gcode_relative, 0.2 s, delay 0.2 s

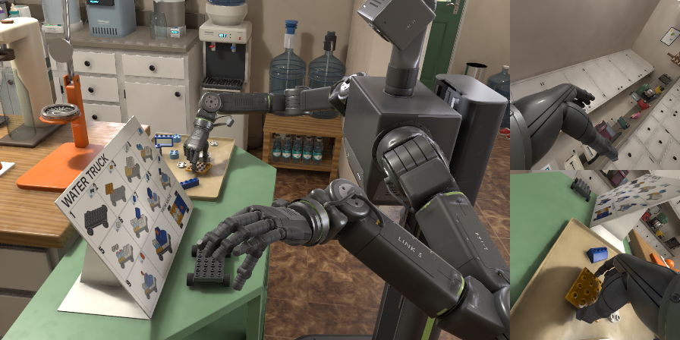R 523 -333 24, 0 1 -100, 41 91 1, 42, tips 12 1 104, 13 75 105, 5 37 61, -8 34 54, -18 33 49. L 420 518 338, 66 56 -50, -38 -32 -87, 81, tips 13 10 103, 18 -89 104, 3 -90 105, -11 -90 102, -24 -88 86. Base. Camera 410 932 690, -5 -88 -47, -100 3 4

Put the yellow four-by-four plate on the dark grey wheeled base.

T1 G91 G1 X0.1 Y-0.3 Z9.0 A0.0 B0.0 C0.0 S38.5
